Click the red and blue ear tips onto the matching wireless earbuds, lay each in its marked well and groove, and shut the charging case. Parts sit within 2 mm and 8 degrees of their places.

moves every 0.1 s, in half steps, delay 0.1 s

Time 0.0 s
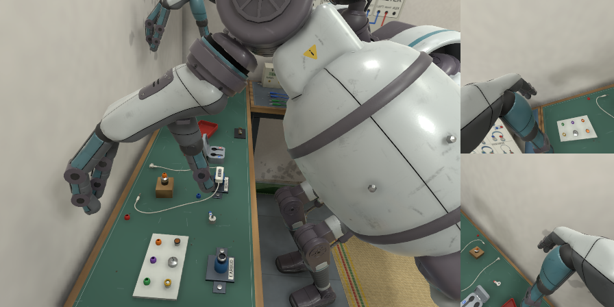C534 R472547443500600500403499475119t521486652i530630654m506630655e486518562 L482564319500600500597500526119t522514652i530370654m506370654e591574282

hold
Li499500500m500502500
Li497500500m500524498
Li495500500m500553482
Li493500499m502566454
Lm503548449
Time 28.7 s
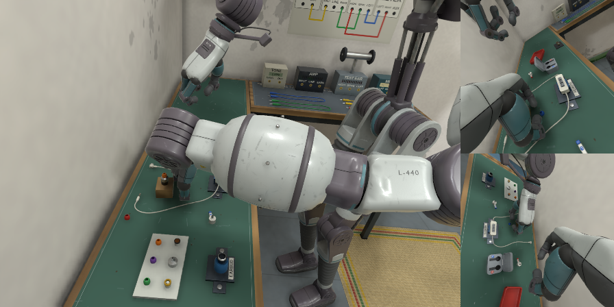C534 R486577429491592538432522430013t524535633i526582635m508555593e489474531 L482621383499600503522503402011t524464634i526420635m509446593e592558327

L504520502
L502514500
L502510500
hold
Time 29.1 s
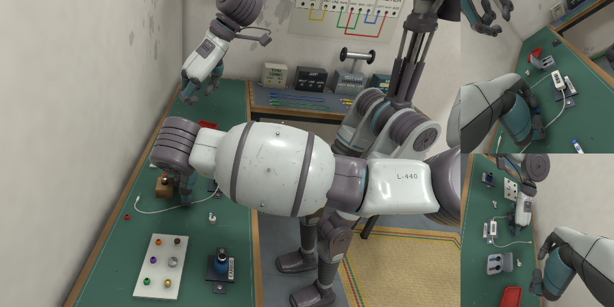C534 R486577429491592538432522430013t524535633i526582635m508555593e489474531 L483624383498600503521503402010t524464633i526420635m509446593e592559328

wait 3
L500502502t500498500i500503500
L500500502t500496500i500504500
Li500504500
Li501504500
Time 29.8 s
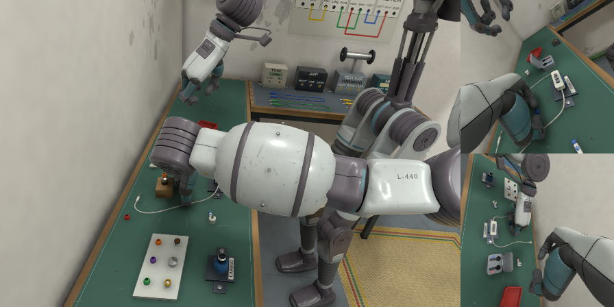C534 R486577429491592538432523430013t524535633i526582635m508555593e489474531 L483624383499600503521503402007t524462633i526423635m509446593e592559328

Lt500497500i500504500
Li500504500
Lt500497500i500504501
Lt500496500i500504501
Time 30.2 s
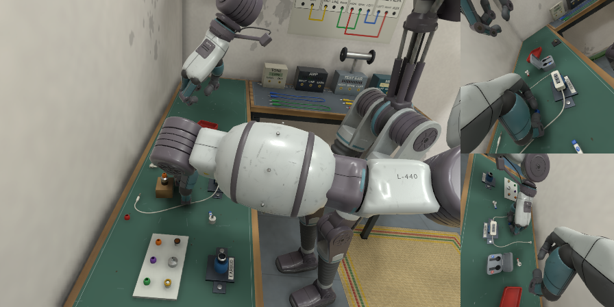C534 R486577429491592538432522430013t524535633i526582635m508555593e489474531 L483624383499600503521503402001t524459633i527428635m509446593e592560328

Li501505500
Lt501500500i500502500
L500500500t501499499i501502499m500500499
L500498500t501497498i501503498m500501496
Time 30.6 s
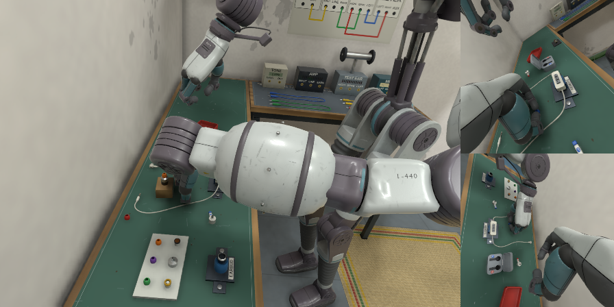C534 R486577429491592538432522430013t524535633i526582635m508555593e489474531 L483623383499600503521503402000t524457634i527431636m509446593e592559328

hold
Li500502499m500500496
Lt500498499m500500496
L500500500
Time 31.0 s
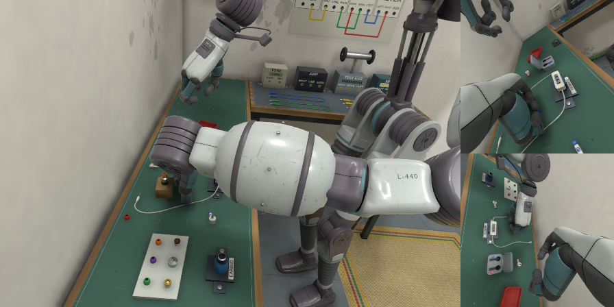C534 R486577429491592538432522430013t524535633i526582635m508555593e489474531 L483623383499600503521503402000t524456633i528431635m509446588e592559328

Lm500500498
L500496500
L500488498
L503472494500496500500
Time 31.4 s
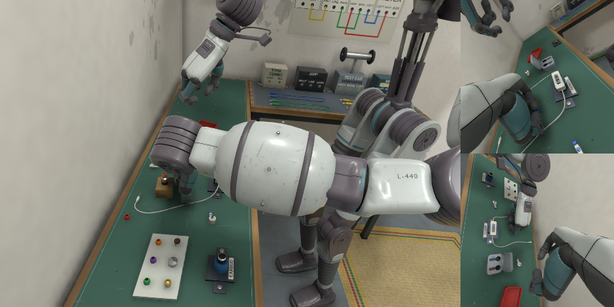C534 R486577429491592538432522430013t524535633i526582635m508555593e489474531 L483623383499600503521503402000t524456633i527431635m509446586e592559327

L507458491500492500500
L516446480502480500500
L521440472502468500500
L524446466502458500500
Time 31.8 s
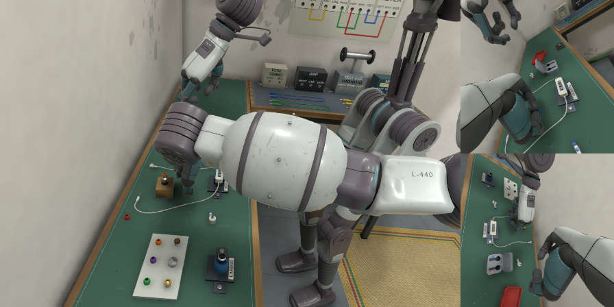C534 R486577429491592538432522430013t524535633i526582635m508555593e489474531 L485613380498600503531503405000t524456633i528432635m509446586e599556321

L526458467502454500500
L524472466502452502500t500497499i500502499m500499499
L522478466502452502500i500503499m500499497
L524486468502452502500t501496499
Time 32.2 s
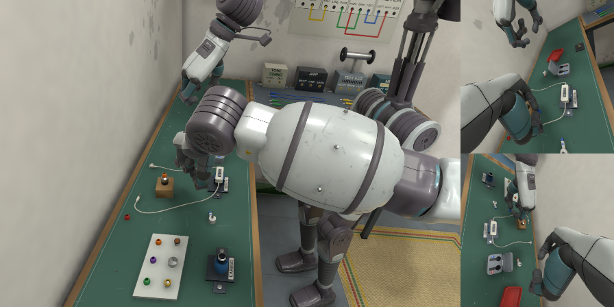C534 R486577429491592538432522430013t524535633i526582635m508555593e489474531 L490605373496600503561504421000t524456633i527432635m509445585e613554315

L524492468502452502500m500500496
L524498468502452502500
L524504466502450502500t501496498i501504498m500499497
L524512468502450502500
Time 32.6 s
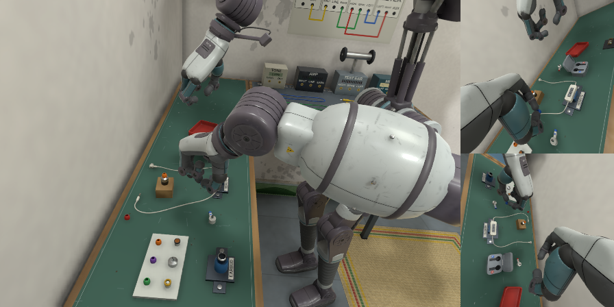C534 R486577429491592538432522430013t524535633i526582635m508555593e489474531 L495603366495600502584506447000t524455633i527432636m509445581e627555313

L524522468500452500500
L522532468500458500500
L519540472500466502500
L514544479498478502500
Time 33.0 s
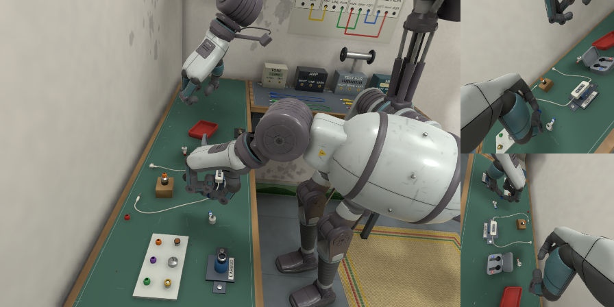C534 R486577429491592538432522430013t524535633i526582635m508555593e489474531 L499608360493600502597507477000t524455633i528432636m509444579e637560318

L509538487498488500500
L505526492
L502516498t500498499i500502499m500501501
Lm500501503
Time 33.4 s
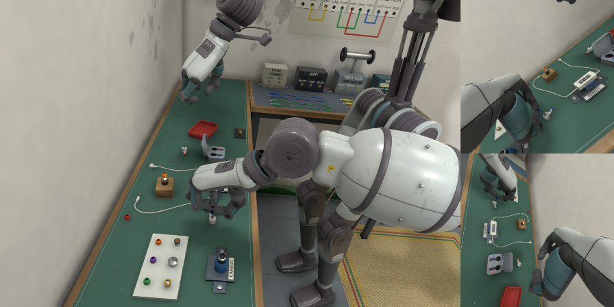C534 R486577429491592538432522430013t524535633i526582635m508555593e489474531 L501615357493600501599507485000t524455633i528432636m509444579e640562320

Lm500501504
Lm500501504
hold
hold
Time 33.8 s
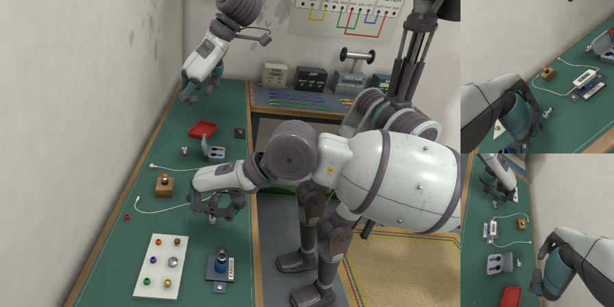C534 R486577429491592538432522430013t524535633i526582635m508555593e489474531 L501615357493600500599507484000t524455633i527432636m509446584e640562320

L501504506
L501510510500498500500
L501512512
L501510508
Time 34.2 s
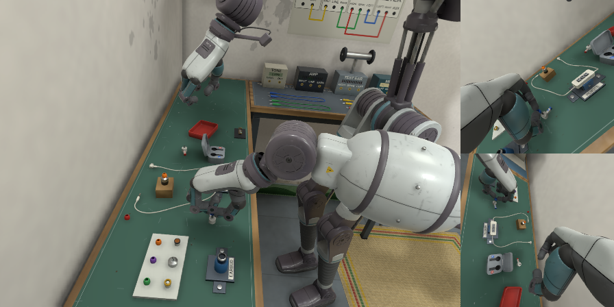C534 R486577429491592538432522430013t524535633i526582635m508555593e489474531 L501617359493600501599507485000t524456633i527432636m509446584e640563322

hold
L500504502
hold
hold
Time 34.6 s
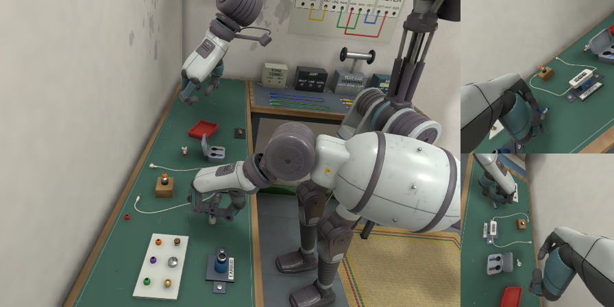C534 R486577429491592538432522430013t524535633i526582635m508555593e489474531 L501618359493600500599507485000t524456633i527431636m509446584e640564322

hold
L502496498
L505492494
L513492487
L520496480
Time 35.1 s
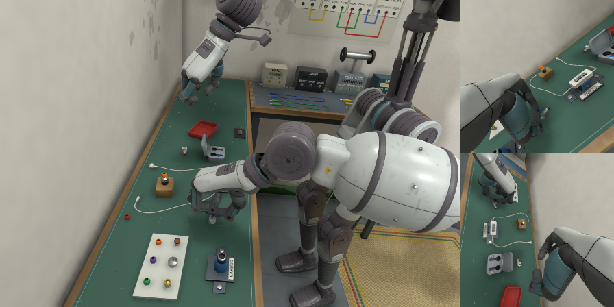C534 R486577429491592538432522430013t524535633i526582635m508555593e489474531 L502617359493600500599507485000t524456633i527431636m509446584e641563321

L529502473
L532508469
L529516471
L525520477
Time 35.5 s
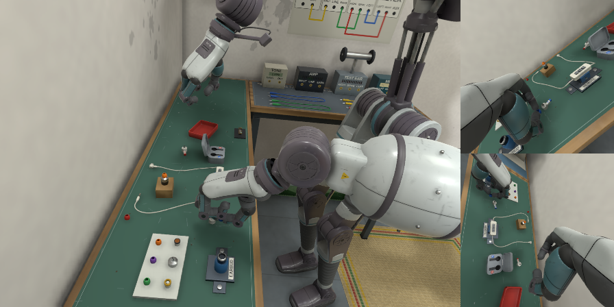C534 R486577429491592538432522430013t524535633i526582635m508555593e489474531 L508617353493600500599507485000t524456633i527431636m509446584e648558317

L518522484
L509522491
L502516498
L500512500
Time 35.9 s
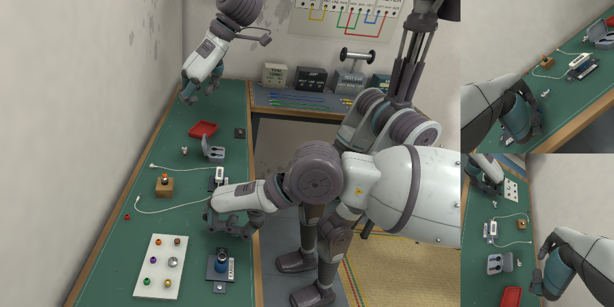C534 R486577429491592538432522430013t524535633i526582635m508555593e489474531 L511622350493600500599507485000t524456633i527431636m509446584e650557317

hold
L500504500t500498499m500500501
Lt500499500i500501500m500500501
Lt500501500i500499500m500500499
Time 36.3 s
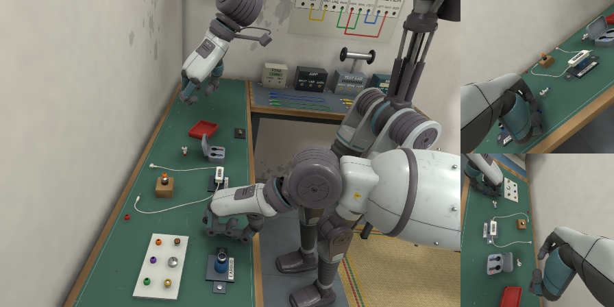C534 R486577429491592538432522430013t524535633i526582635m508555593e489474531 L511623350493600500599507485000t524456633i527431636m509446585e650558317

Lm500500499
Lt500502500i500498500
Lt500502500i500498500m500500501
Lt500505500i499494500m500500504
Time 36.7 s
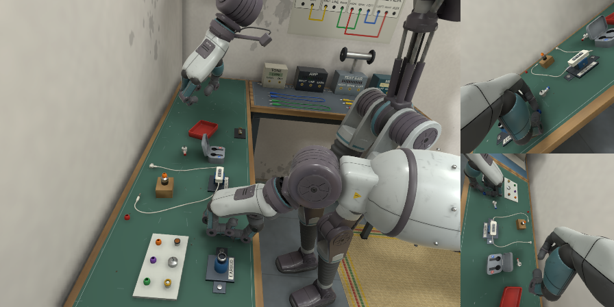C534 R486577429491592538432522430013t524535633i526582635m508555593e489474531 L511623350493600500599507485000t524457633i527430636m509446584e650558317

Lt501507500i499491500m500500506
Lt500506500m500500506
Lt500502500m499500504
Lm499500503
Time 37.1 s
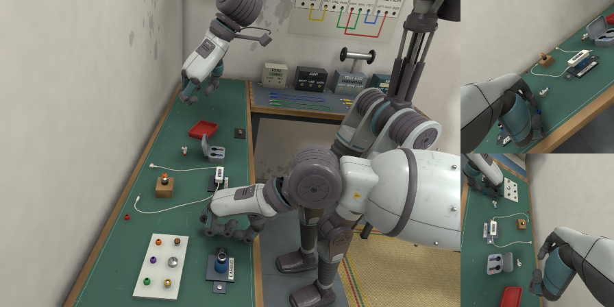C534 R486577429491592538432522430013t524535633i526582635m508555593e489474531 L511623350493600500599507485010t524464633i526421636m509446591e650558317

hold
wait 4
L500498500
hold
L500496500
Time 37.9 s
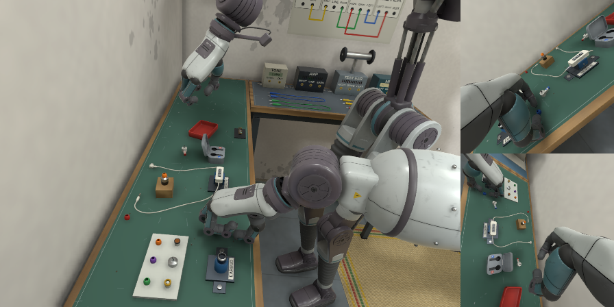C534 R486577429491592538432522430013t524535633i526582635m508555593e489474531 L511623350493600500599507485010t524463633i526420636m508446593e650558317

hold
hold
hold
L502504502500500498500
L502506504499500494500
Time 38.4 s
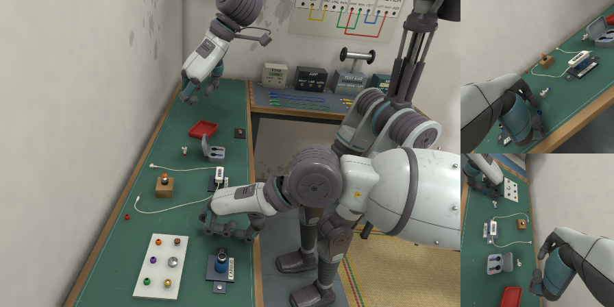C534 R486577429491592538432522430013t524535633i526582635m508555593e489474531 L511622350493600500599507485010t524463633i526420636m508446593e650557317

L499508506
L500506504
L500504502500500498500
L502502500
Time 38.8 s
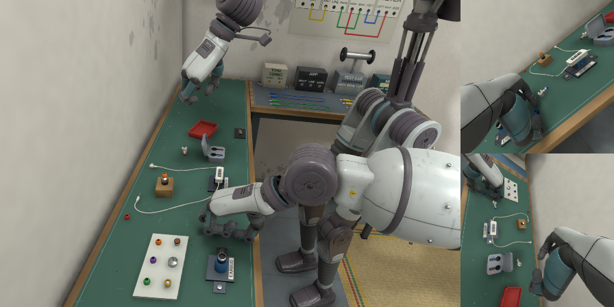C534 R486577429491592538432522430013t524535633i526582635m508555593e489474531 L511624351496600500599504485010t524463633i526420636m508446593e648558318

hold
Li499499499
L500504500
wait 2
L498500500t500499501i500501501
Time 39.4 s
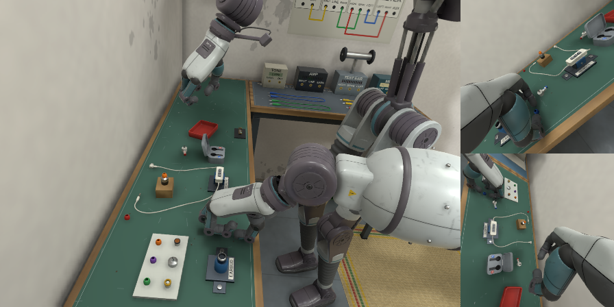C534 R486577429491592538432522430013t524535633i526582635m508555593e489474531 L511624351497600500599503485010t524463633i526420635m508446593e648558318

Lt500496501i500504501
Lt500496500
Lt500496500i501505500
Li501505500
Lt500498500i501505500
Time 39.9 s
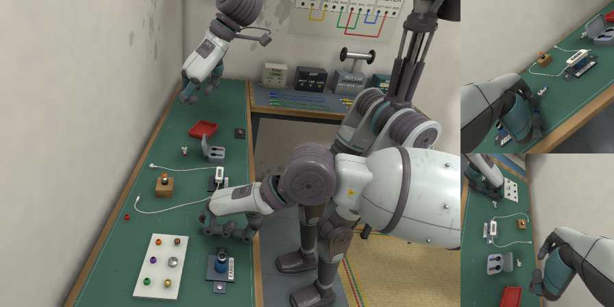C534 R486577429491592538432522430013t524535633i526582635m508555593e489474531 L511624351496600500599503485004t524459633i527424636m508446593e648558318

Lt500497500i500505500
Lt500497500i500505500
Lt500496500i500505500
Lt500496500i500505500
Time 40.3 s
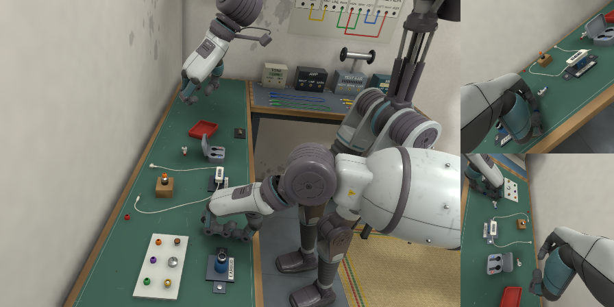C534 R486577429491592538432522430013t524535633i526582635m508555593e489474531 L511624351496600500599504485000t524456634i527429636m508446593e648558318

L500500500t500499499i500501499
Lt501498498i501503498m501500497
L500500500t501497497i501503497m501501496
Lt501496498i501505498
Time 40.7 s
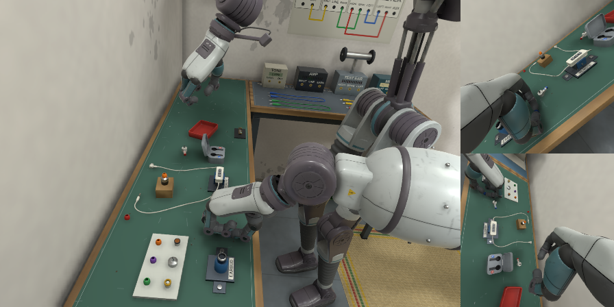C534 R486577429491592538432523430013t524535633i526582635m508555593e489474531 L511624351497600500599503485000t524456633i527430635m509446591e648558318

Lm500500496
Lm500500496
Lm500500496
L500496500m500500496
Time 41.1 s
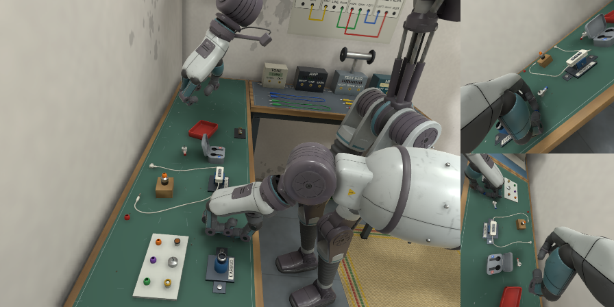C534 R486577429491592538432522430013t524535633i526582635m508555593e489474531 L511623351496600500599503485000t524456633i528431635m509447586e648558318

L500490500
L498482502m500500496
L493478505
L487476513
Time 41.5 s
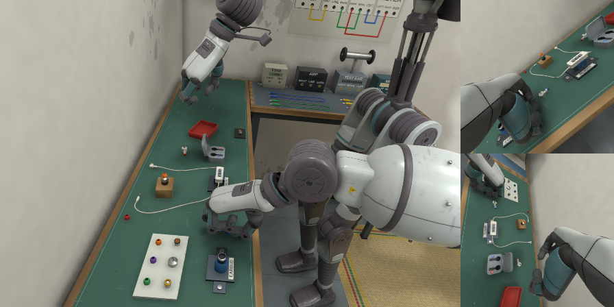C534 R486577429491592538432522430013t524535633i526582635m508555593e489474531 L510621351496600500599504485000t524456633i528431635m509446581e647558317

L478478520502500502500m500498498
L471484527
L471492529500500502500
L473500527500500504500
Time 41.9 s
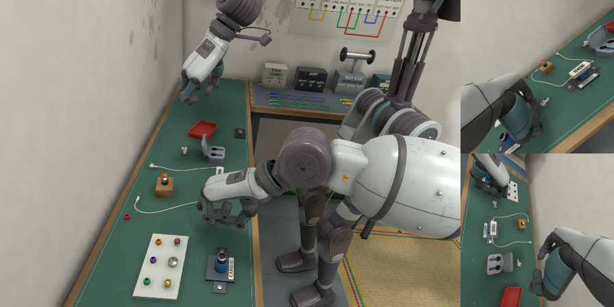C534 R486577429491592538432522430013t524535633i526582635m508555593e489474531 L506617356495600501599505485000t524456633i528431635m509445579e643561319

L478504520
L486506515
L493504507
hold
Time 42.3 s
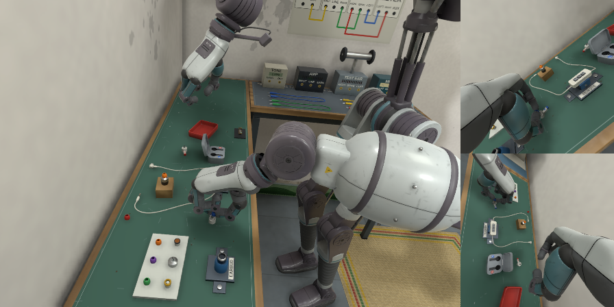C534 R486577429491592538432522430013t524535633i526582635m508555593e489474531 L502618360494600500599506485000t524456633i528431635m509445579e640564322

hold
L500500500
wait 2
L498502500502500500500
L498504498
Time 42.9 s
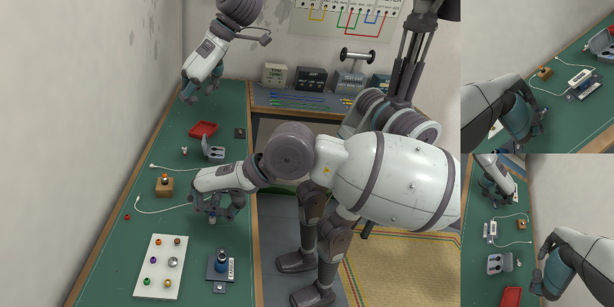C534 R486577429491592538432522430013t524535633i526582635m508555593e489474531 L501618360494600501599506485000t524456633i527431636m509445579e640564322

L498506498
L500506500
hold
L500504500
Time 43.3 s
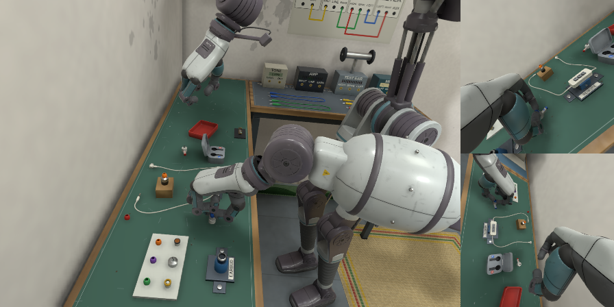C534 R486577429491592538432522430013t524535633i526582635m508555593e489474531 L501619360494600501599506485000t524456633i527431636m509445579e640564322

hold
L500504500
hold
hold
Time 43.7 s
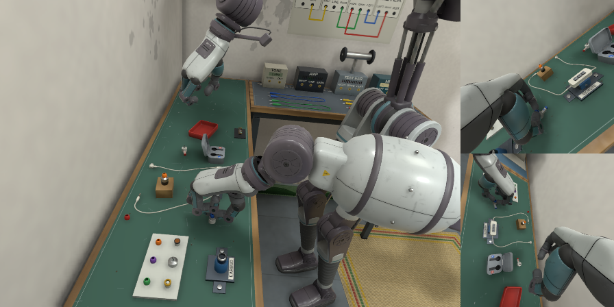C534 R486577429491592538432522430013t524535633i526582635m508555593e489474531 L501619360494600501599506485000t524456633i527431636m509445579e640564322

L500504500t501492496i501507496m500500501
L500506500t502487494i502511494
L500508500t503485493i503513493
L500512500
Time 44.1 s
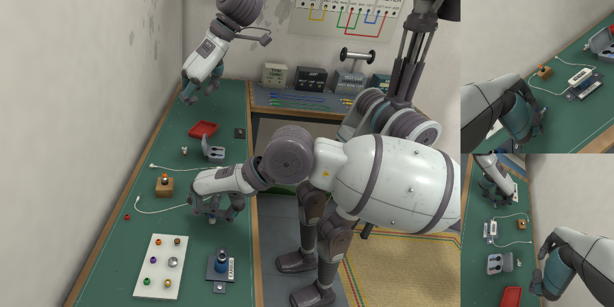C534 R486577429491592538432522430013t524535633i526582635m508555593e489474531 L501619360494600501599507485000t524456633i528431636m509445580e640564323

L500516502m500500499
L500518502i499513492
L500518502
L502518500
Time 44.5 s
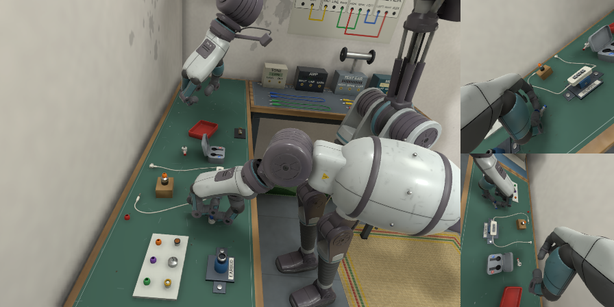C534 R486577429491592538432522430013t524535633i526582635m508555593e489474531 L501621360493600501599507485000t524455632i528431635m509445579e640565323

hold
hold
hold
L500508498t503490497i502510495
L500502498t502492498i501508496
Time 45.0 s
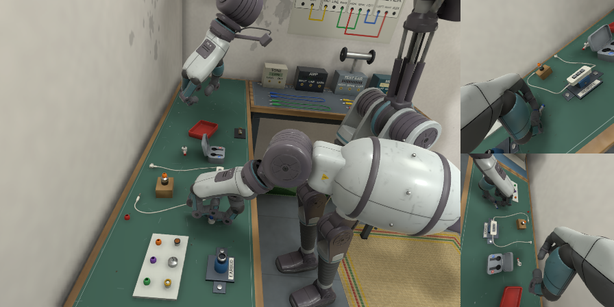C534 R486577429491592538432522430013t524535633i526582635m508555593e489474531 L501621360493600501599507485000t524454632i527431635m509445579e640565323

L500492498t502494498i501507497
R498498498498500500500 L500482498t502495498i501506497
R501494494493504493500 L500464502502500502500t502496499i501505498
R501490488487510487500 L502448504506500501500t501499500i500502499
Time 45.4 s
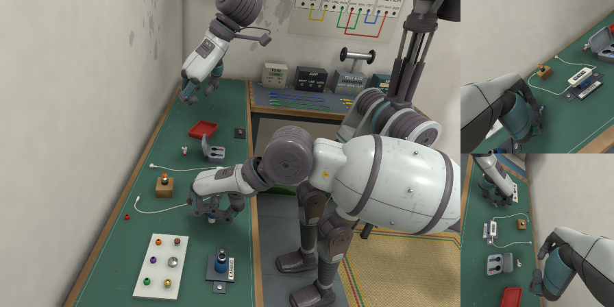C534 R486577428493593536432522430013t524535633i526582635m508555593e489474532 L501617360493600502599507485000t525455633i527431635m509445579e640564322

R500488486482516480500 L501426508516496502500m500500503
R498488484477520475500 L501410510528490503500m500501504
R498488486471524471500 L505410513540486504500m500501504e521488492
R498488486467526468500 L505420511548484503500t500497499m500500503e526494499
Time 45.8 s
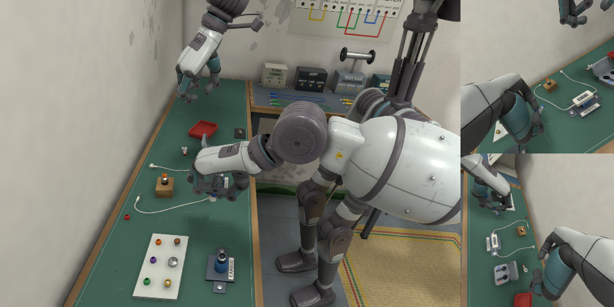C534 R487574424513597520427523436013t524535633i526582635m508555593e491477540 L501600363490598519599511493000t525456633i527430636m509446583e642560319

R500488486466528466500 L505434511552484504500i501503499m500500501
R500490486468528466500 L505446513554482506500i501504498
R498492486468528466500 L505456513554482506500t501496499m500500498
R500492486466526466500 L505460513554482506500m500499497
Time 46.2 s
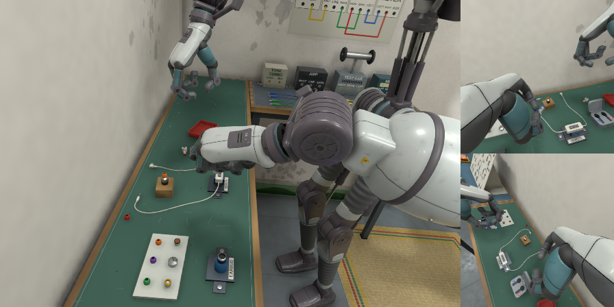C534 R488572420537593493421528445013t524535633i526582635m508555593e495484550 L502587367483584552599514510000t524456633i528430636m509445583e649561321

R500492486466528466500e523534545 L505464513552482506500
R502492486468528466500 L504470517552482506500t501496498
R504492484467528468500 L504472519554482506500
R504496482468528466500 L504476521554482506500
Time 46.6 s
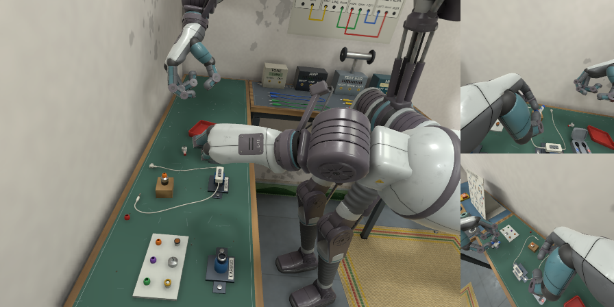C534 R488569416553577463418535454013t524535633i526582635m508555593e500491558 L502578371472559576596510527000t524456633i527430636m509444581e656567329

R506496479466526466500 L502478522552482506500
R507494477466526466500 L501478526552482506500e524548577
R511496475468528466500 L501478530554482506500e521550587
R513496469467528468500 L498478536552484506500e516546590
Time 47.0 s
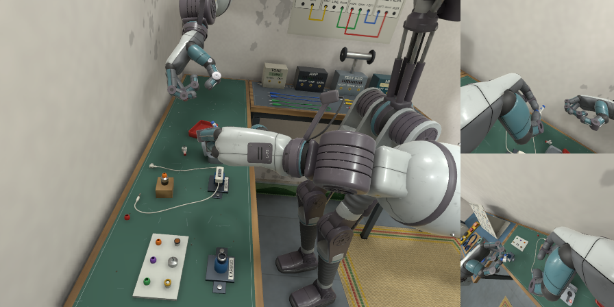C534 R490567410559551437420544460013t524535633i526582635m508555593e505502563 L502572377460526588591500542000t524456633i527430636m509444581e662576344

R514492465471524473500 L496474540546486505500
R516494464475520475500 L493478542538486504500
R518502464482516482500 L492486539528490503500
R516498468489510489500 L490484533518494502500
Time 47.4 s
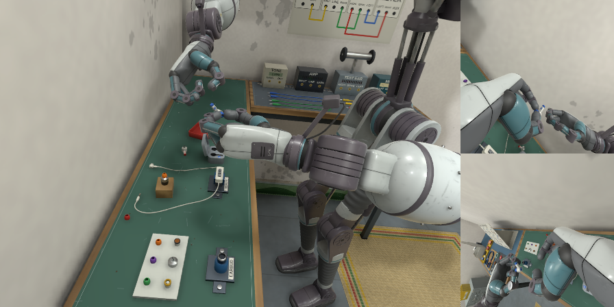C534 R493565402555528421422551464013t524535633i526582635m508555593e507511563 L501566385451501587587490548000t524456633i527430636m509444581e663583359

R511496475494504495500 L492488521
R506500487498502498500e495504491 L495496511
R503502494
L500498502
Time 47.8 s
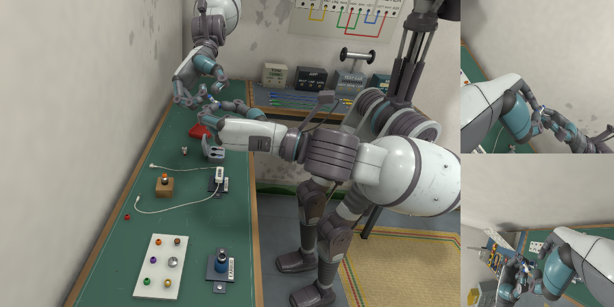C534 R494564398554525420423552464013t524535633i526582635m508555593e507512561 L499564388450498587586489549000t524456633i527430636m509444581e662584362

hold
hold
hold
hold
R505504489499500494500
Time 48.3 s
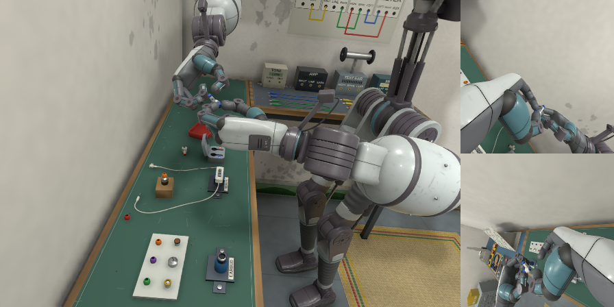C534 R494564398554525420423552464013t524535633i526582635m508555593e507513561 L499564388450498587586489549000t524456633i527430636m509444581e662584361

R510508479500502486500
R515510471500502484500
R513506471499502488500
R511502475499500492500 L500500500
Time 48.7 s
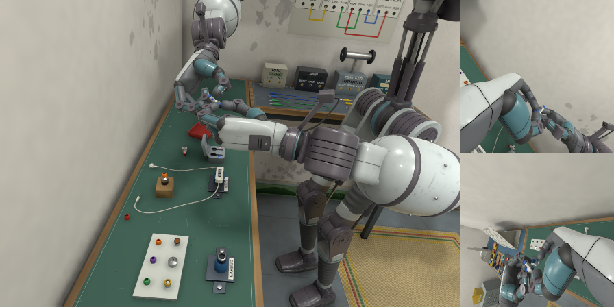C534 R497565394555519419427558464013t524535633i526582635m508555593e505515556 L499564388450498587586489549000t524456633i527430636m509444581e662584361

R508500481500500496500t500502500i500499500
R505500489t499505500i500495500
R503500494
R502500498t500503500i501495500
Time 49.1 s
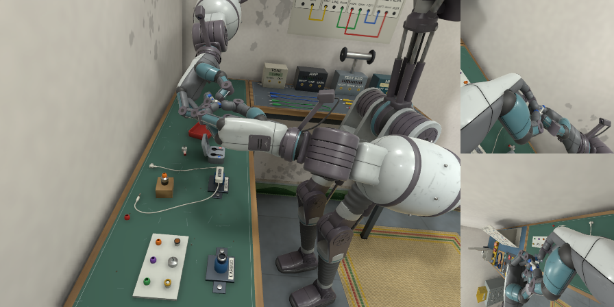C534 R498565390556518419429560464009t524538633i526579635m508554593e505517554 L499564388450498587586489549000t524455633i528430636m509444581e662584361

Rt500497500i500495500
hold
Ri500495500
Ri500495500
